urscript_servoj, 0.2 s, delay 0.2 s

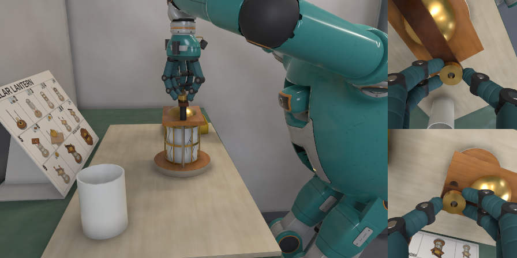R joints 141 54 -97 96 -60 83 137, 482 -70 246, 0 -1 -100, -33 95 0, 21, tips 0 -19 146, 12 19 147, -12 19 146. L joints 122 51 -69 95 -74 100 -143, 486 68 246, 0 0 -100, -81 58 0, 21, tips 0 20 146, 12 -18 148, -12 -19 147. Torso joints 408. Base. Camera 549 830 403, -11 -94 -31, -99 11 1
servoj([2.4530, 0.9377, -1.6949, 1.6741, -1.0495, 1.4533, 2.3941]) # right
rq_move(212) # right
set_thumb([0.000, -0.019, 0.146]) # right
set_index([0.012, 0.019, 0.147]) # right
set_middle([-0.012, 0.019, 0.146]) # right
servoj([2.1209, 0.8966, -1.2125, 1.6575, -1.2953, 1.7377, -2.4915]) # left
rq_move(212) # left
set_thumb([0.000, 0.020, 0.146]) # left
set_index([0.012, -0.018, 0.148]) # left
set_middle([-0.012, -0.019, 0.147]) # left
set_torso([0.408])
set_base([0.000, 0.000, 0.0000])

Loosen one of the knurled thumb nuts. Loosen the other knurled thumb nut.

servoj([2.3896, 0.9406, -1.6050, 1.6725, -1.1009, 1.5029, 1.8856]) # right
rq_move(247) # right
set_thumb([0.000, -0.001, 0.138]) # right
set_index([0.012, 0.005, 0.142]) # right
set_middle([-0.012, 0.008, 0.143]) # right
servoj([2.1436, 0.9002, -1.2465, 1.6560, -1.2787, 1.7153, -1.9594]) # left
rq_move(250) # left
set_thumb([0.000, -0.007, 0.132]) # left
set_index([0.012, 0.003, 0.138]) # left
set_middle([-0.012, 0.001, 0.138]) # left
